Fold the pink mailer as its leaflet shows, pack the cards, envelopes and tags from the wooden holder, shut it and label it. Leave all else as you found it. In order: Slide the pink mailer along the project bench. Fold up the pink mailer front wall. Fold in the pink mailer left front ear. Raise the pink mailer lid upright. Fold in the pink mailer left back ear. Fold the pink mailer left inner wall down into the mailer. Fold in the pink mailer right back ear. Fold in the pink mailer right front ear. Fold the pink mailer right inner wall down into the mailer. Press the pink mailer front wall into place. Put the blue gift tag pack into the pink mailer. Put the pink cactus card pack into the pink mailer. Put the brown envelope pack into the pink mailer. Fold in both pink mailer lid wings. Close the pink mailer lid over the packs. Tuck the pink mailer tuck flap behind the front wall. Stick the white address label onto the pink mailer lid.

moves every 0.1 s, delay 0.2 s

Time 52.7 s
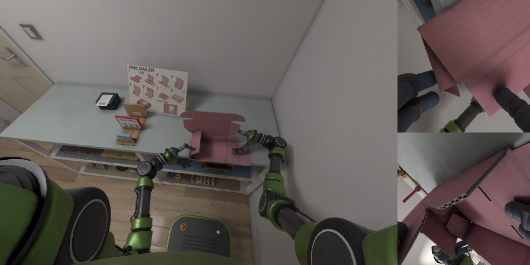C554 R550683361412547507533571438105t500434645i512549648m488563647e571651270 L491679337586547522518434573053t500538645i512467647m488469647e448656227 E507554

L506507505495504512500t500493498i500511498m500507498
L504507503495504515500t500495500i500508500m500505500
L503508501495504517500
L502508501495504520500m500501501
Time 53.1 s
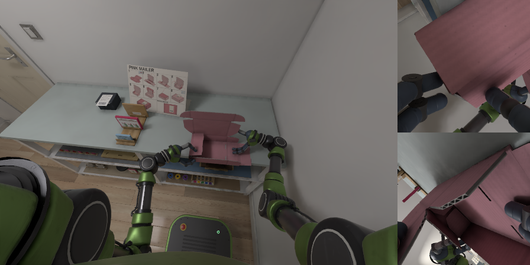C554 R550683361412547507533571438105t500434645i512549648m488563647e571651269 L493681338582555516527439574039t500530644i512472645m488477645e447657230 E507554

L502509501495504521500t500497500i500503500m500502500
L500510501496504522500m500502500
L499511500496505522500t500496500i500503500m500502500
L497511500498506521500m500502500
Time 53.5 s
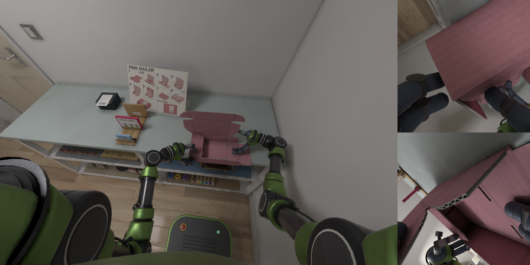C554 R550683361412547507533571438105t500434645i512549648m488563647e571651269 L494684338566575508544452576035t500529644i512476646m488478645e445657234 E507554

L496513500499507521500t500496500i500503500m500502500
L494512500501509520500t500497500i500502500m500501500
L493510501503511520500t500499500i500501500m500499500
L492507502505513518500i500499500
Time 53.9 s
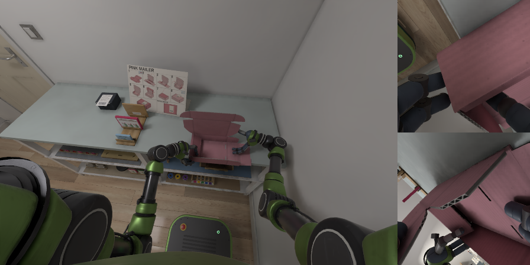C554 R550683361412547507533571438105t500434645i512549648m488563647e571651269 L493688338546589503559466573032t500528645i512477646m488480645e444658239 E507554

L492505503506514516500t500501500m500498501
L492504503507516514500m500498501
L493504504508517512500
L494503505509518511500
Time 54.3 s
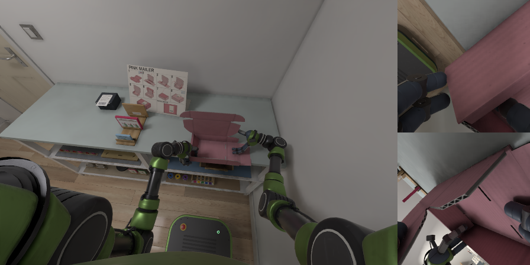C554 R550683361412547507533571438105t500434645i512549648m488563647e571651269 L490690338528596503575476562036t500530645i512475646m488479646e444658243 E507554

L495502506509518510500t500499501i500496501m500493501
L495501506509519509500m500493500
L495501507509519508500i500496500
L495501507509519508500i500498500
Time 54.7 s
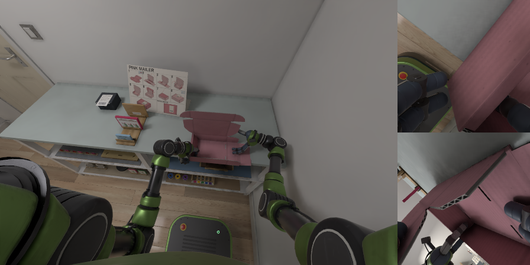C554 R550684361412547507533571438105t500434645i512549648m488563647e571651269 L489691340517598509589481542039t500531645i512474647m488475647e445659245 E507554

L495501508509519508500t500497500
L495501507509519508500t500496500
L495501507508518508500
L496501505506513506500t500495500
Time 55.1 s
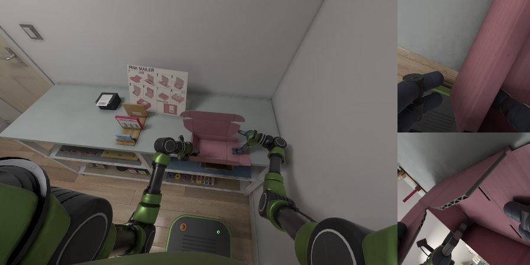C554 R550684361412547507533571438105t500433645i512548648m488563647e571651269 L487690342512598516596485522043t500532646i512472647m488471646e445659248 E507554

Lt500494499
Lt500493499
hold
Lt500492499
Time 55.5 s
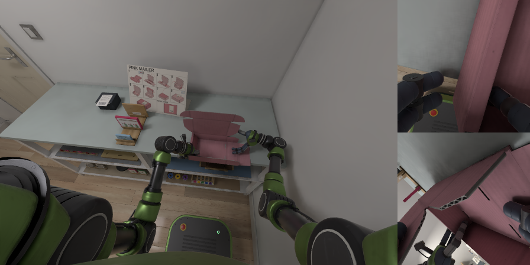C554 R550684361412547507532571438105t500433645i512548648m488563647e570651269 L487690344508597522599491504044t500533646i512472647m488471646e446659249 E507554

Lt500496499i500504500m500504500
L499502503501504502500t500498499i500505500m500505500
L500502505502509503500t500499500i500505500
L501502506502513504500t500499500i500505500m500505500
L501502506502513504500t500499500i500505500m500504500
L501501505502510503500t500499500i500505500m500504500
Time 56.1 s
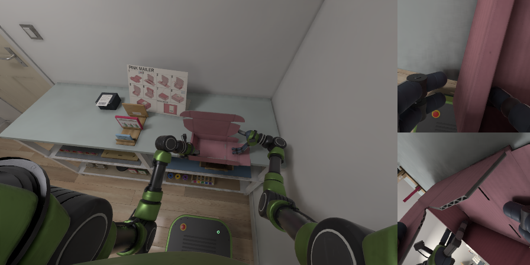C554 R550684361412547507533571438105t500433645i512548648m488563647e570651269 L487690344508597522600492500040t500533645i512476647m488475646e446659251 E507554

L500501503501507502500i500505500m500504500
L499500502i500505500m500504500
L498500501500502501500i500505500m500504500
L497500501t500499500i500505500m500504500
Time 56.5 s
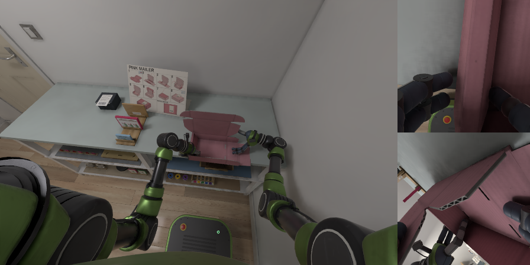C554 R550684361412547507533571438105t500433645i512548648m488563647e571651269 L488691346507597523599496488036t500533646i512481647m488479646e447659254 E507554

L497501500501500501500i500505500m500504500
L498502500501499503500t500499500i500505500m500504500
L499503500501498505500t500499500i500505500m500504500
L500504500501498507500i500503499m500505500
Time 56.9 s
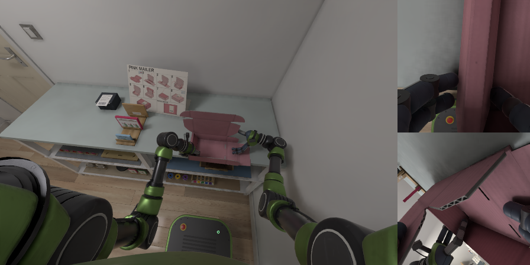C554 R550684361412547507533571438105t500433645i512548648m488563647e571651269 L487691346507597523599497485032t500535646i512487647m488485646e447659254 E507554

L500504500501498508500i500500499m500505500
L500504500t500499499m500505500
Lt500492498i500506498m500504498
L499503500t500478494i500517493m500513493
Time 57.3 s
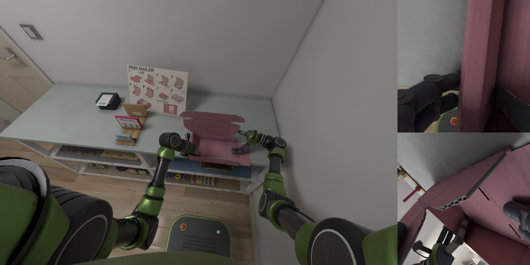C554 R550684361412547507533571438105t500433645i512548648m488563647e571651269 L487691346500597525599504487030t500536646i512489647m488489647e447659255 E507554

Lt500466488i500525488m500522488
Lt500466487i500526486m500524487
Lt500471489i500528486m500525487
L503499499500500500500t500481493i500527487m500524488
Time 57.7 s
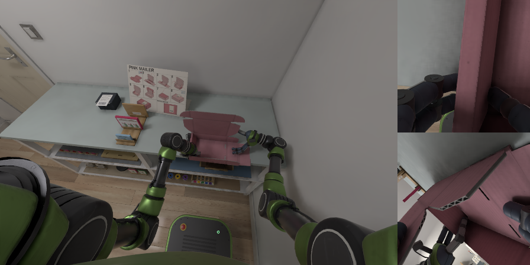C554 R550684361412547507533571438105t500433645i512548648m488563647e571651269 L487692346497597525599506488020t500528643i512491646m488491645e447659255 E507554

L502498499
L502497500i500526485m500524487
L501497500
L501496500
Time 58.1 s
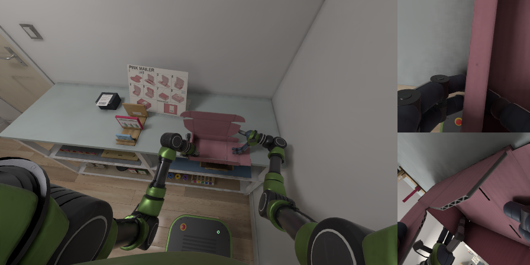C554 R550684361412547507533571438105t500433645i512548648m488563647e571651269 L486692346496597525599507488006t500519642i512496645m488496644e448659254 E507554

hold
L502497500
hold
hold
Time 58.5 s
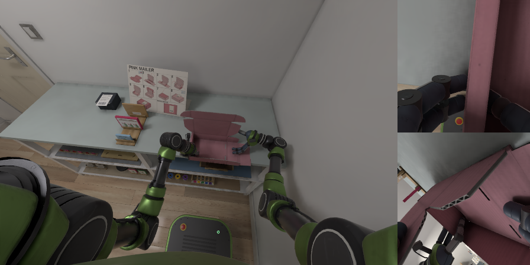C554 R550684361412547507533571438105t500433645i512548648m488563647e571651269 L486691346496597525599507488006t500521642i512497645m488497645e447659254 E507554

hold
L503500500
L503502500
L504503500
L504503500
L505502500
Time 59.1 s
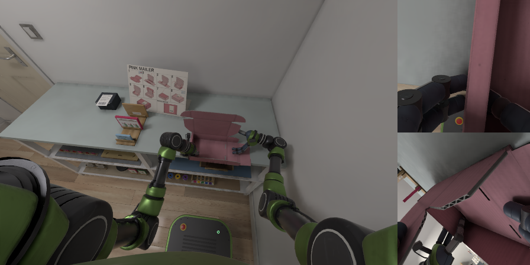C554 R550684361412547507533571438105t500433645i512548648m488563647e571651269 L486691346496597525599507488006t500520642i512497645m488497645e447658254 E507554

hold
hold
L504498500t500484494i500520489m500518490
L505492501498501499500t500495498i500507497m500506497
L506478504496501498500t500501500i500499500m500499500
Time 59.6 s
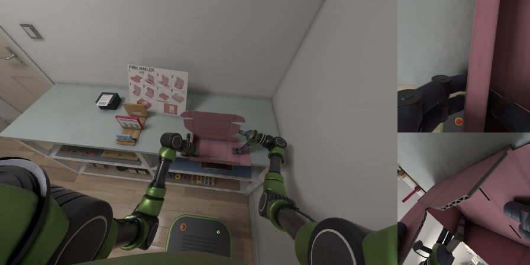C554 R550684361412547507533571438105t500433645i512548648m488563647e571651269 L486692346496597525599507488006t500520642i512497645m488497645e448659254 E507554

L507464507494501497500t500502500i500498500m500498500
L509454509493501496500t500504500i500498499m500498499
L510453509492500496500t500504501i500499499m500499499
L515464507493500497500t500510502i500484499m500484499
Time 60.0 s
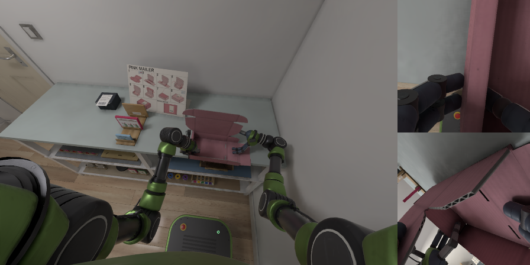C554 R550683361412547507533571438105t500433645i512548648m488563647e571651269 L487686347498598521599505487012t500522642i512493647m488493646e449658259 E507554

L519478505494500498500i500480499m500481499
L519494503495500499500t500505502m500483499
L515503501t500500501i500492500m500493500
L508510500t500496501i500499501m500499501
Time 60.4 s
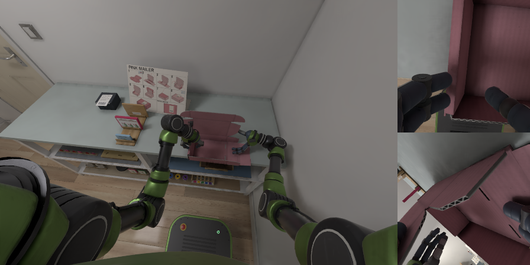C554 R550684361412547507533571438105t500433645i512548648m488563647e571651269 L492673349501599513599501487037t500531644i512476646m488476646e452656270 E507554

L503513500i500502501m500502501
L499516500
L499515500
L499516500
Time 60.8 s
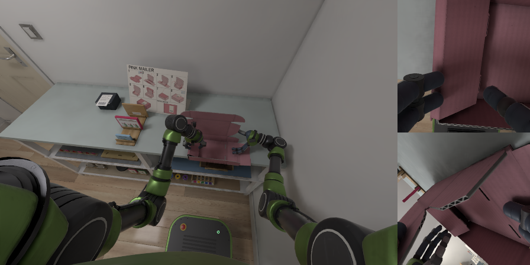C554 R550684361412547507533571438105t500433645i512548648m488563647e571651269 L495676350501599510599500487039t500528645i512472647m488472646e453656271 E507554

R498505499 L499517500m500499503
L500517500
Lm500498505
L500516500499501498500m500497506
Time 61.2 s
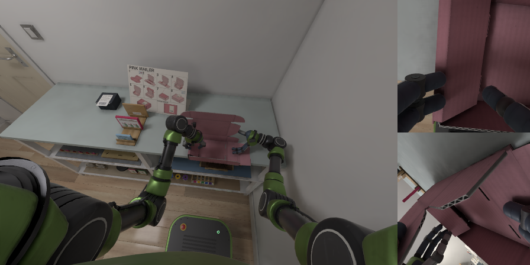C554 R550684361412547507533571438105t500433645i512548648m488563647e571651270 L495677351500599511599501487036t500527645i512474646m488475643e453656272 E507554

Li500499501m500496506
Li500498501
Lm500495507
L497512500m500494507
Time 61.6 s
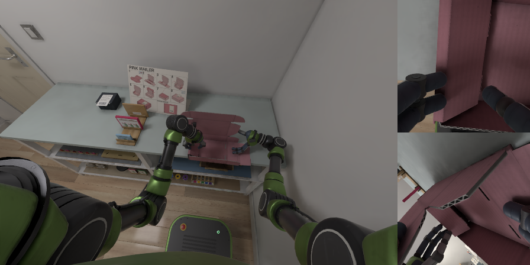C554 R550684362412547508533572439105t500433645i512548648m488563647e571651270 L495677351499599511599503487035t500527645i512475646m488476643e453656273 E507554

L494507501i500497501m500493507
L492502501i500499500m500492507
L492497501m500489507
L495493501i500501500m500486506
L500490501m500487503
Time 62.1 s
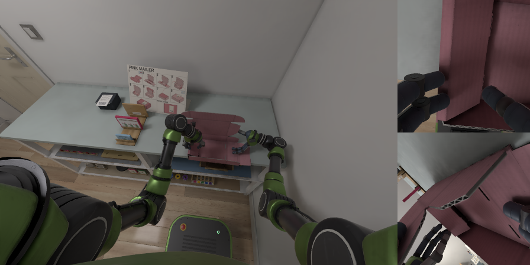C554 R550684361412547507533572438105t500433645i512547648m488563647e571651270 L494677351499600510599502487034t500527645i512473647m488479645e453656273 E507554

L506493499
L510498498m500501498
L508506498m500506496
L504512499m500507496
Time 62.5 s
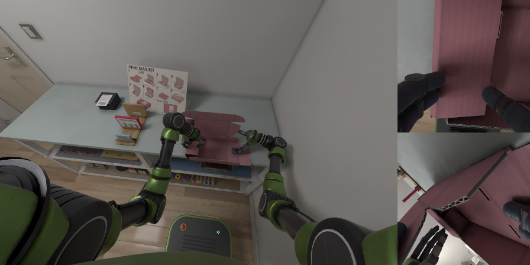C554 R550683361412547507533571438105t500433645i512548648m488563647e571651269 L493674350501599510599500487041t500527645i512473647m488466651e453655273 E507554

L500515499
L499516499m500502499
L499517499
L498515500
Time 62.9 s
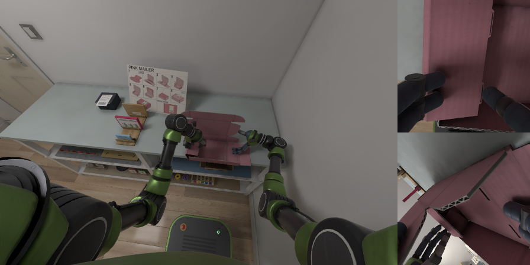C554 R550684361412547507533571438105t500433645i512548648m488563647e571651269 L495676350501599510599500486037t500527645i512473647m488473646e453656272 E507554

L497513500i500497501m500494502
L497512500i500495502m500492503
Li500494502m500490504
Li500493503m500488505
